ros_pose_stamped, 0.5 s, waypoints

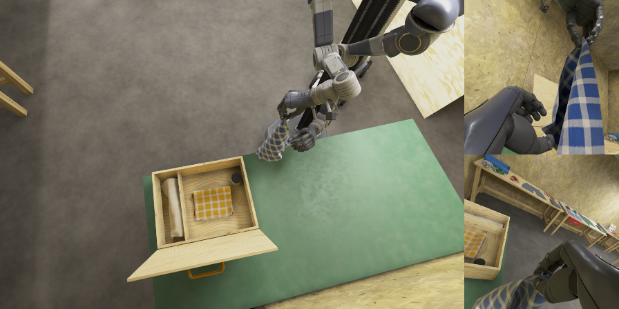R 504 73 1250, 17 -10 -98, 57 -80 18, 0, tips 15 43 123, 21 57 126, 5 53 125, -12 50 121, -28 52 110. L 454 120 1038, 92 -34 -18, -36 -59 -72, 32, tips 15 -23 124, 21 -70 125, 4 -70 125, -13 -71 122, -28 -73 109. Base. Camera 984 304 2060, -26 -29 -92, -74 67 0
right_pose: {position: {x: 0.5045, y: 0.0734, z: 1.2503}, orientation: {x: 0.946, y: 0.308, z: 0.067, w: 0.072}}
right_gripper: {position: 0.0000}
right_thumb: {thumb_x: 0.0154, thumb_y: 0.0426, thumb_z: 0.1228}
right_index: {index_x: 0.0212, index_y: 0.0566, index_z: 0.1256}
right_middle: {middle_x: 0.0047, middle_y: 0.0534, middle_z: 0.1246}
right_ring: {ring_x: -0.0124, ring_y: 0.0498, ring_z: 0.1215}
right_little: {little_x: -0.0277, little_y: 0.0518, little_z: 0.1096}
left_pose: {position: {x: 0.4536, y: 0.1203, z: 1.0382}, orientation: {x: -0.641, y: 0.425, z: -0.621, w: 0.149}}
left_gripper: {position: 0.0323}
left_thumb: {thumb_x: 0.0151, thumb_y: -0.0230, thumb_z: 0.1244}
left_index: {index_x: 0.0208, index_y: -0.0703, index_z: 0.1252}
left_middle: {middle_x: 0.0039, middle_y: -0.0702, middle_z: 0.1253}
left_ring: {ring_x: -0.0127, ring_y: -0.0713, ring_z: 0.1217}
left_little: {little_x: -0.0278, little_y: -0.0733, little_z: 0.1094}
base: {forward: 0.0000, left: 0.0000, turn_left: 0.000}

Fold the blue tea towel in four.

right_pose: {position: {x: 0.5047, y: 0.0732, z: 1.2504}, orientation: {x: 0.946, y: 0.308, z: 0.067, w: 0.072}}
right_thumb: {thumb_x: 0.0177, thumb_y: 0.0583, thumb_z: 0.1157}
right_index: {index_x: 0.0199, index_y: 0.0440, index_z: 0.1205}
right_middle: {middle_x: 0.0045, middle_y: 0.0496, middle_z: 0.1227}
right_ring: {ring_x: -0.0124, ring_y: 0.0504, ring_z: 0.1213}
right_little: {little_x: -0.0277, little_y: 0.0526, little_z: 0.1096}
left_pose: {position: {x: 0.4609, y: 0.1181, z: 1.0367}, orientation: {x: -0.641, y: 0.425, z: -0.621, w: 0.149}}
left_gripper: {position: 0.0282}
left_thumb: {thumb_x: 0.0151, thumb_y: -0.0269, thumb_z: 0.1244}
left_index: {index_x: 0.0208, index_y: -0.0693, index_z: 0.1252}
left_middle: {middle_x: 0.0039, middle_y: -0.0692, middle_z: 0.1253}
left_ring: {ring_x: -0.0127, ring_y: -0.0683, ring_z: 0.1217}
left_little: {little_x: -0.0278, little_y: -0.0703, little_z: 0.1094}
